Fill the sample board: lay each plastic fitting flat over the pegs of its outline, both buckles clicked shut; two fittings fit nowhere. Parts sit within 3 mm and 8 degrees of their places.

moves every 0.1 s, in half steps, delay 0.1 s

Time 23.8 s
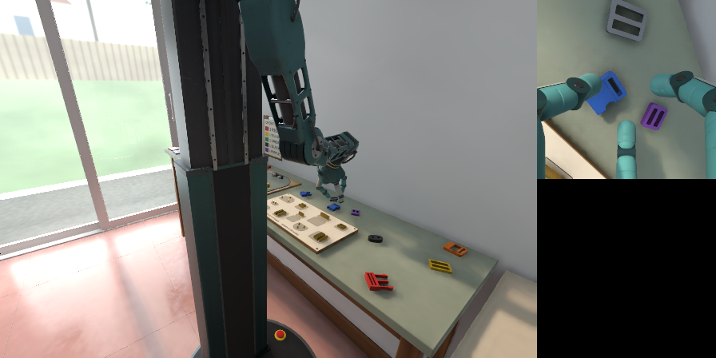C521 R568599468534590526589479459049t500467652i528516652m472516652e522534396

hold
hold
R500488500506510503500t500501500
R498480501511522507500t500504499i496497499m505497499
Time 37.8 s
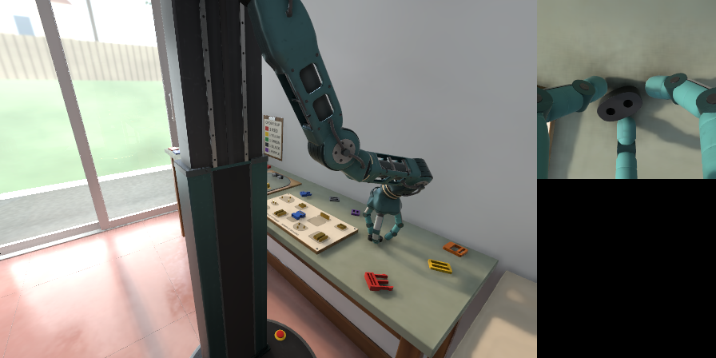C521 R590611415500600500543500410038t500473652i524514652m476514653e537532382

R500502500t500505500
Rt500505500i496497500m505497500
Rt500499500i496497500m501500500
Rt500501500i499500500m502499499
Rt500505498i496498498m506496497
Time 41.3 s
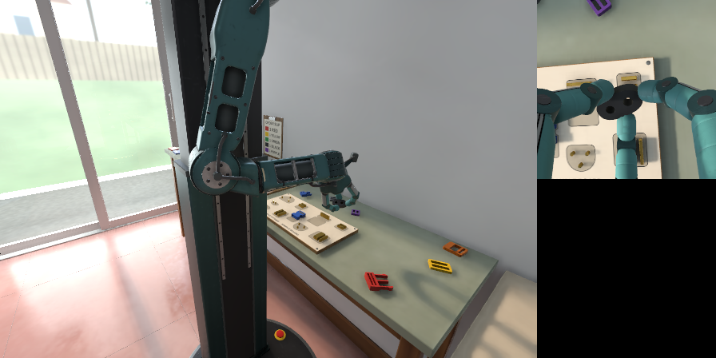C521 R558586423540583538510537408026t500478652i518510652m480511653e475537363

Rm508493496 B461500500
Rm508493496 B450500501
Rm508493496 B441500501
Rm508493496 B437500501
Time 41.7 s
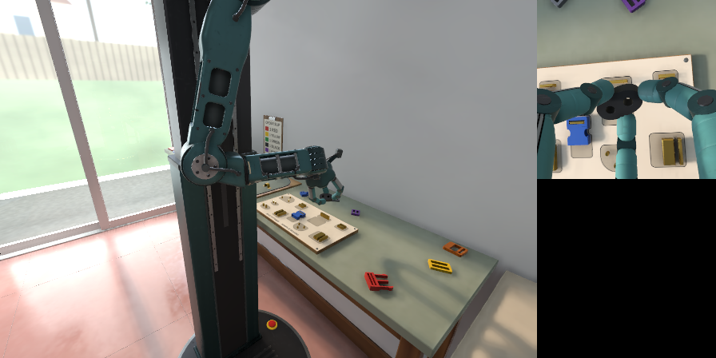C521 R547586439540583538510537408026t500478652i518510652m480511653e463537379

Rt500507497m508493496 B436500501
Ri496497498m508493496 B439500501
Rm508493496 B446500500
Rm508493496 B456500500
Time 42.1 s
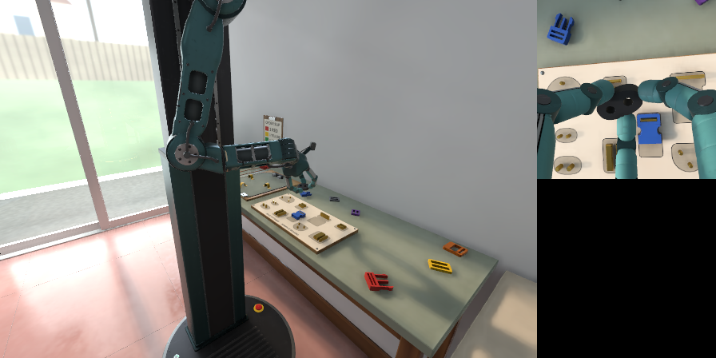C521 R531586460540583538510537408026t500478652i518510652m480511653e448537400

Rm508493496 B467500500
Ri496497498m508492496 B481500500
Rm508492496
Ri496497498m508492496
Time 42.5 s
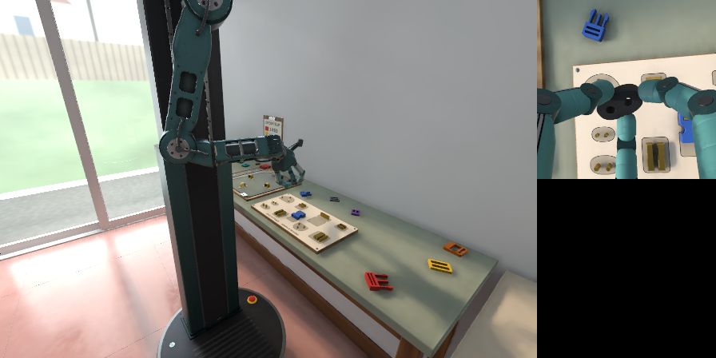C521 R526586468541583538510537408026t500478652i518510652m480511653e443537407

Ri496497498m508492496
Ri496497499m508492496
Ri496497499m508492496
Ri496497498m508492496
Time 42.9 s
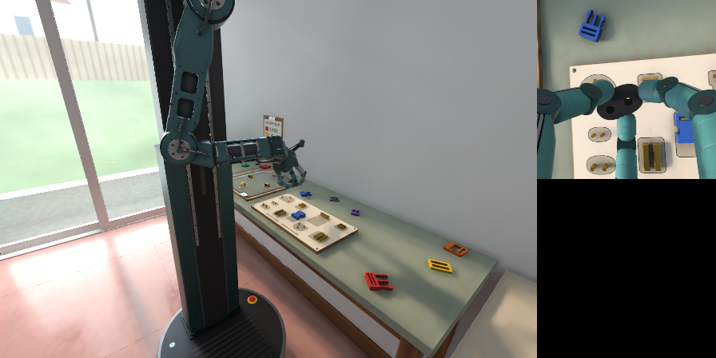C521 R526586467540583538510537408026t500479652i518510652m480511653e443537407

Ri496497498m508492496
Ri496497498m508492496
Ri497497498m508492496
Rm508492496
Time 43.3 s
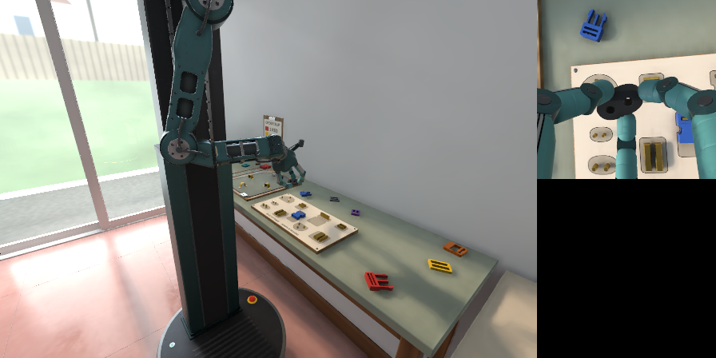C521 R526586467540583538510537408026t500479652i518510652m480511653e443537407

R497500502m508492496
R476496502505508509500m508492496
R452494500508516518500m508492496
R433496495504522530500m508492496
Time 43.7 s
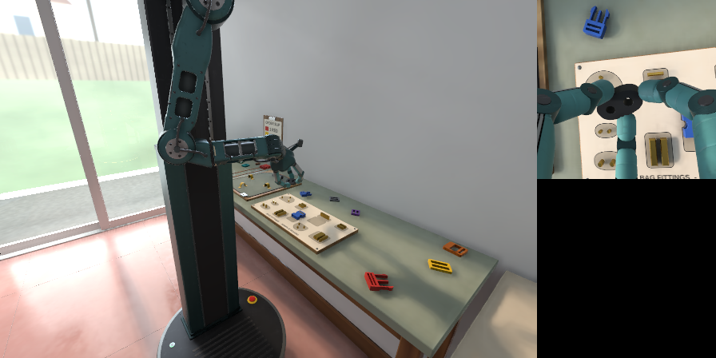C521 R521585468537585538503540408026t500479652i518510652m480511653e440536404

R424500493495526540500m508492496
R427508494484528544500m508492496
R436516493475526545500m508492496
R449526492469524539500t500508497m508491495
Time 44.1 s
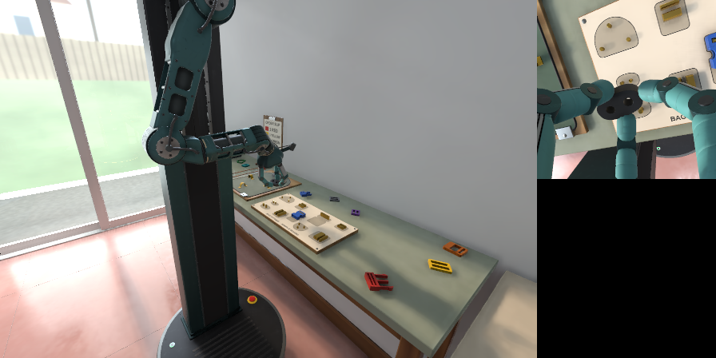C521 R504588465513597521473524407026t500479652i518510652m481511653e440534395

R459536493466522533500t500507497m508492496
R471546494473518525500m508492496
R484548496483512514500t500508497i496497499m508492496
R491534496491506508500t500507497i497498499m508492496
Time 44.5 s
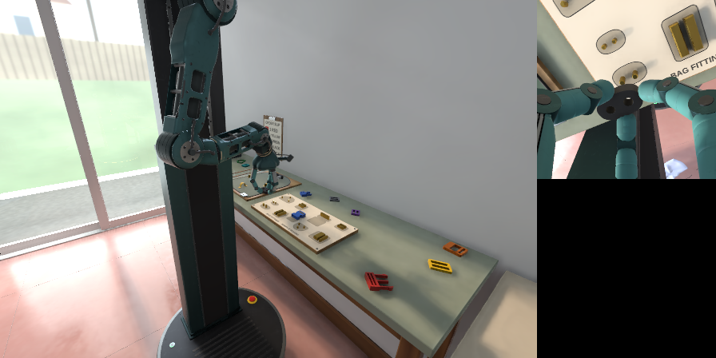C521 R499597464500600503461503408026t500479652i518511652m481511652e449537395

R497512499497502502500m508492496
Rm508492495
R500500500m508492495
R500502500m508492496
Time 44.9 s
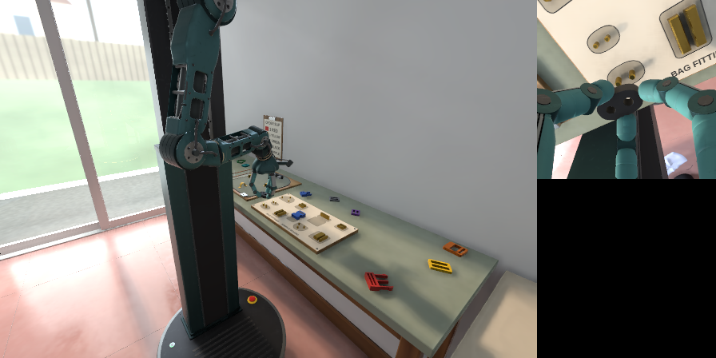C521 R498598464499600502460502408026t500479652i518511652m481511652e450537395

R501510497499498498500m508492496
R503520494m507492496
R503526494499498498500m508492496
R502526496m508492496
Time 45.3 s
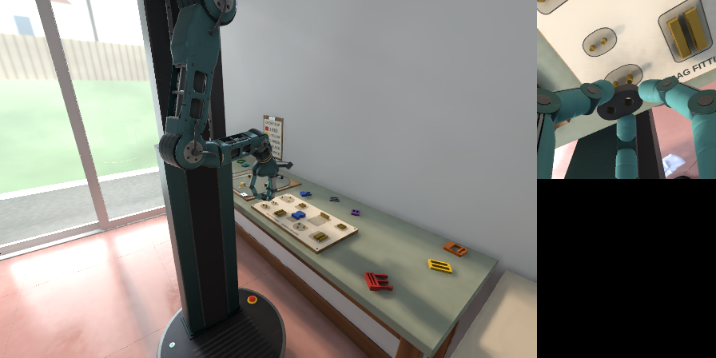C521 R499602463500600502461502408027t500479652i518511652m481511652e450537395

R502522499m508492496
R502518499500498500500i497497498m508492496
R501512502m508492496
R500510500m508492496
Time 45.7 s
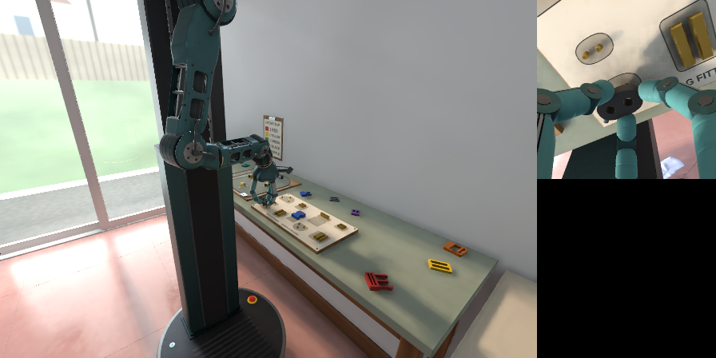C521 R499605463500600502462502407026t500479652i518510652m481511652e450537396

R500508500m508492496
R500510500m508492496
R500510500m508492496
R500508500m508492496
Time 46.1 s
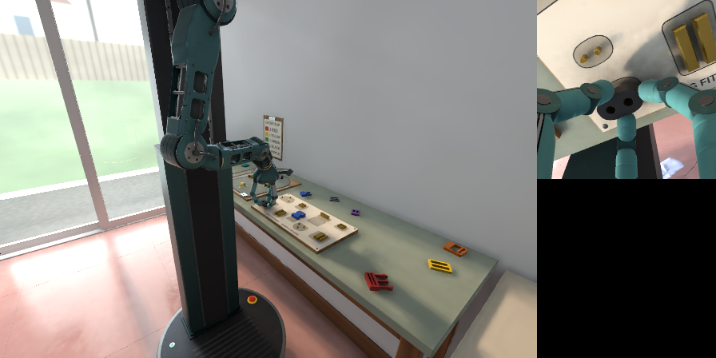C521 R499607463500600502462502407026t500479652i518510652m481511652e450537396

R500508500i497498499m508492496
R500508500i497498499m508492496
Rm508492496
Ri497497499m508492496
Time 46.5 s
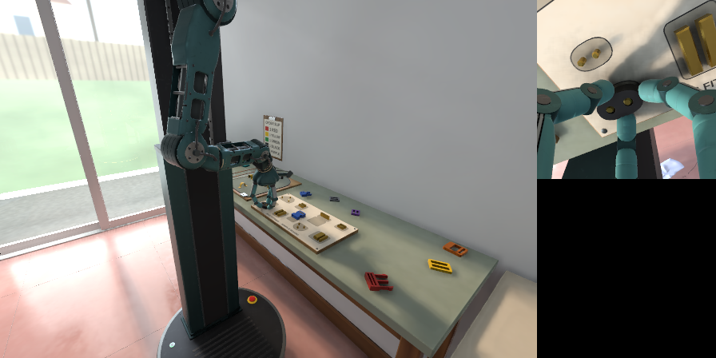C521 R499609463500600502462502407027t500479652i518511652m481511652e450538396

Ri497497499m508492496
Ri497497499m508492496
Rt500506498i498498499m506493497
Rt500502499i499499499m502497499
Rt500499500i501500500m499500500
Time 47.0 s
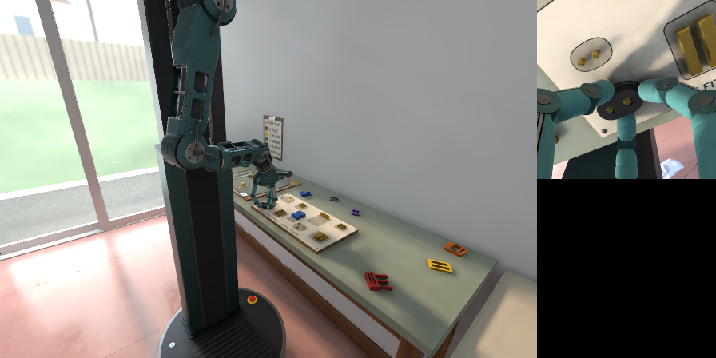C521 R499609463500600502462502407028t500478652i518511652m480512653e450537396

Rt500499500i501501500
Rt500498500i502501500m499501500
Rt500498500i502501500m498501500
Rt500497500i503502500m497501500
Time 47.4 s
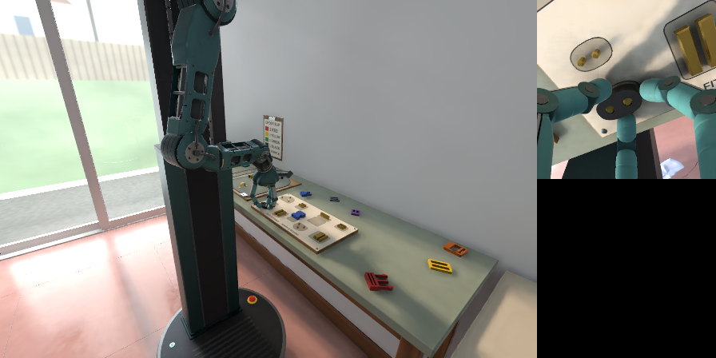C521 R499609463500600502462502407032t500476652i520512652m478512653e450537396

Rt500498500m498501500
Ri502501500
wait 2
R500496500
R500488500
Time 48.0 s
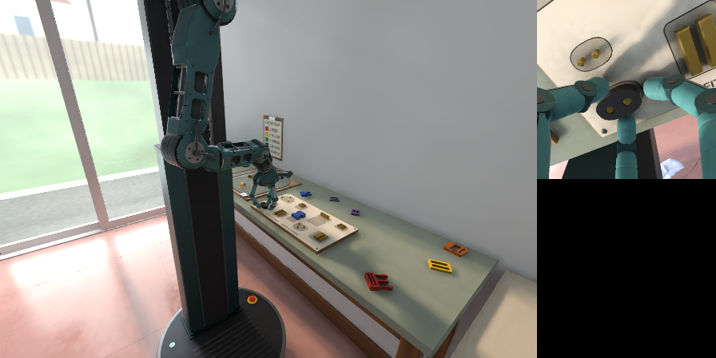C521 R499609463500600502462502407036t500474652i523513652m477513653e450537396

R500478500t500499500i501500500
R499470498
R500466500
R500466500
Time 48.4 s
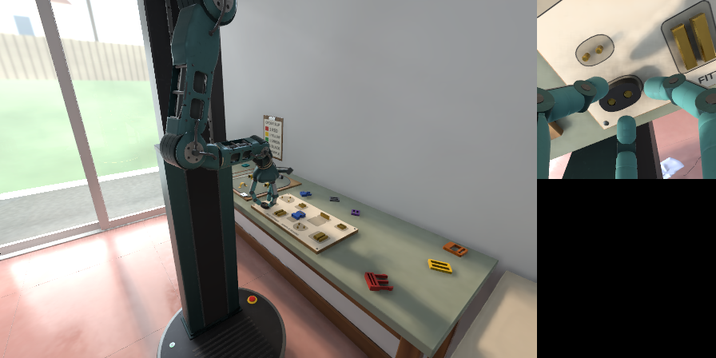C521 R499604463501600502462502407037t500473652i523513652m477513653e449537396

R500476500
hold
hold
hold
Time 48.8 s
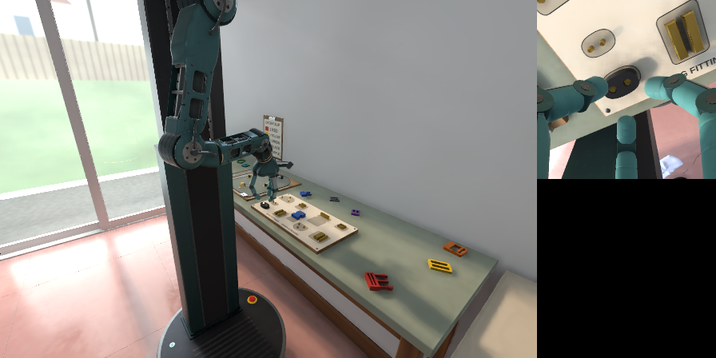C521 R499600463500600502462502407037t500473652i523513652m477513653e449537395

R511482512506500494500t500495500i505503500m495503500
R525464527513498490500
R546460547519496485500
R564468563522496483500
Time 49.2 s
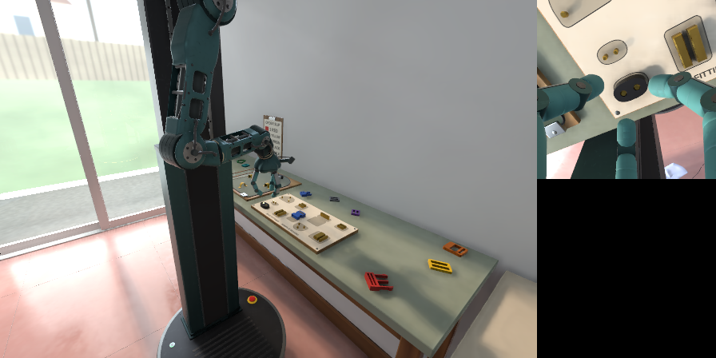C521 R504594468507599510464512407047t500468652i528516652m472516653e450538397

R577478573517496486500
R583486577508494491500
R587496579498494497500
R590504575490494503500
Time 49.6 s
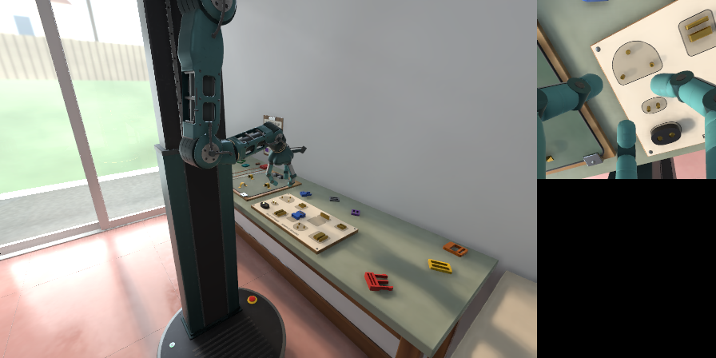C521 R522591484513598517469520407048t500468652i528516652m472516653e462541411

R587514570482496513500
R579520561478496517500
R560528544479496516500
R538532526485498511500
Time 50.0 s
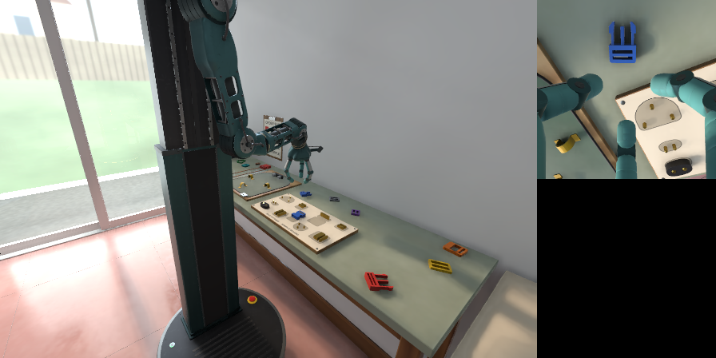C521 R538595497503600503471504404048t500468652i528516652m472516653e483538432

R515524510494500506500
hold
R499500498
hold
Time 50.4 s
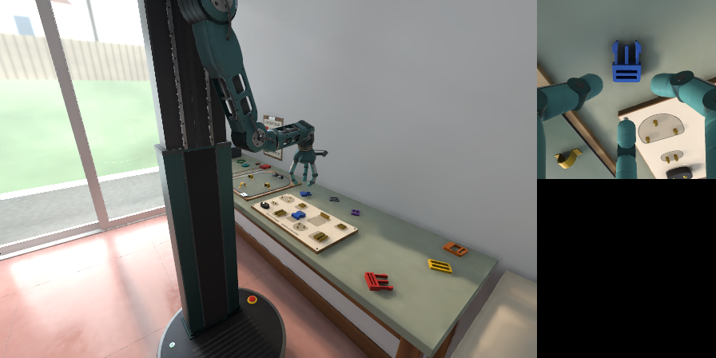C521 R539598498500600500471500404048t500468652i528516652m472516653e487537435

R500502500
R500516500
R500532500
R500538500
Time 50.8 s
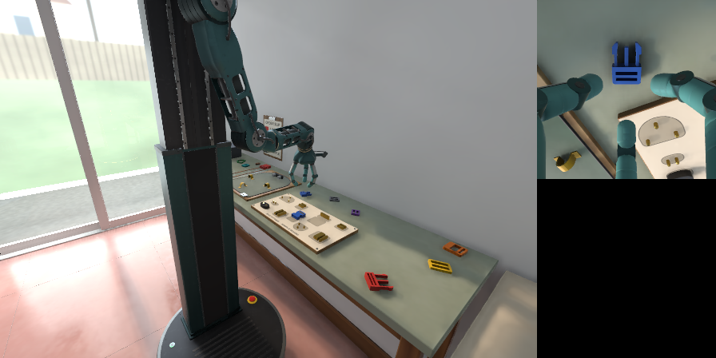C521 R540603498500600500471500404048t500468652i528516652m472516653e487537435

R500538500499500498500
R500536500
R500534500
R500526500
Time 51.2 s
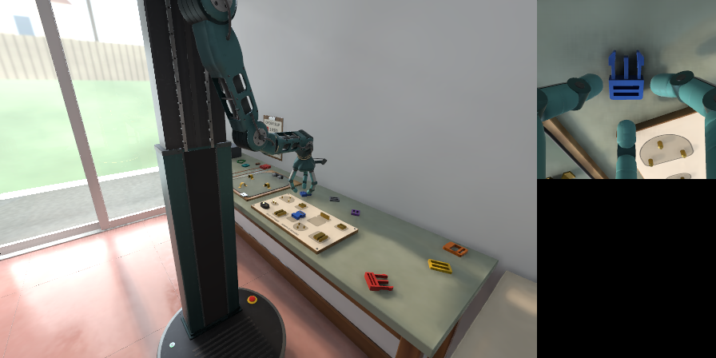C521 R540609498501600500471500404048t500468652i528516652m472516653e488536436

R499518498
hold
hold
R500500500
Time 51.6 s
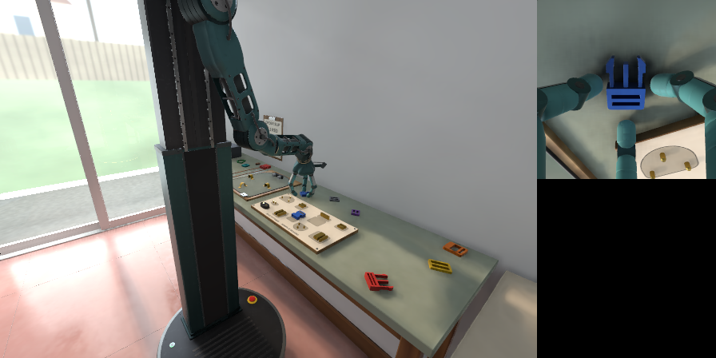C521 R540612498501600500471500404048t500468652i528516652m472516653e488536437

hold
Rt500503500i498499500m503498500
Rt500505500i496498500m505497500
Rt500505500
Rt500505500i496498500m505497500
Rt500505500i496498500m505497500
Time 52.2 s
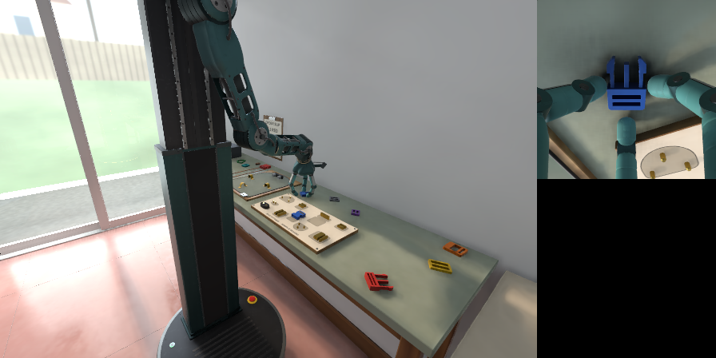C521 R540612498501600500471500404038t500473652i525514652m477513653e488536437

Rt500501500i501500500m505497500
Rt500499500m505497500
R500502500m505497500
Rm505497500
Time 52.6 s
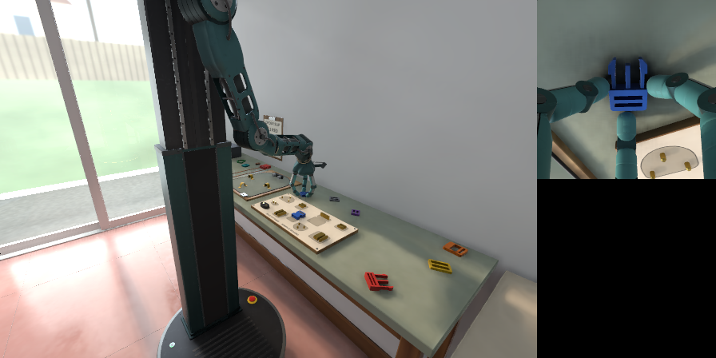C521 R540612498501600500471500404034t500473653i526515652m483510653e488536437

Rm505497500
Rm505497500
Rm505497500
Rm505497500
